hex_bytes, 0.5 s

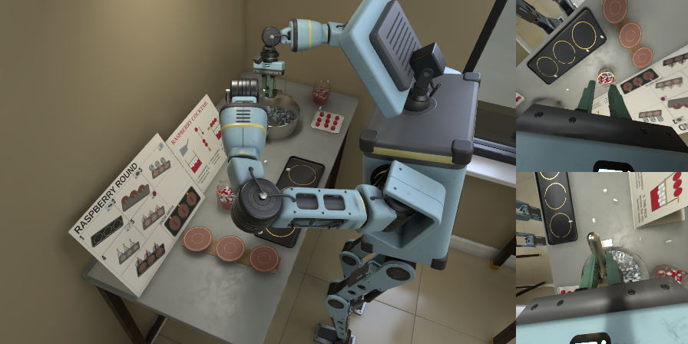R 47 888 1232, -4 91 -42, -95 10 31, 15. L -27 782 801, 0 100 0, -94 0 -35, 25. Base. Camera 1970, 1 74 68, 100 -1 0

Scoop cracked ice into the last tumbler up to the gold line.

885835A9680A8EC7E6FFF800800800800800800C64800800800
